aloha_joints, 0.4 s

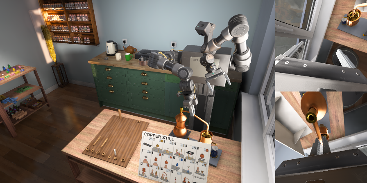R joints 107 8 -103 91 -63 16 97, 535 15 319, 4 26 -96, -99 16 0, 10. L joints 148 -7 -105 138 -70 40 -140, 323 149 437, 22 55 -80, 9 -83 -55, 110. Torso joints 813. Base. Camera 1531 161 1079, -76 -42 -51, -44 89 -7
[2.586, -0.126, -1.835, 2.400, -1.220, 0.703, -2.450, 1.00, 1.872, 0.131, -1.797, 1.591, -1.101, 0.276, 1.691, 0.09, 0.813, 0.000, 0.000, 0.000]

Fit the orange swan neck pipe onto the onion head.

[2.585, -0.126, -1.836, 2.399, -1.220, 0.703, -2.453, 1.00, 1.870, 0.127, -1.800, 1.590, -1.103, 0.271, 1.692, 0.23, 0.813, 0.000, 0.000, 0.000]
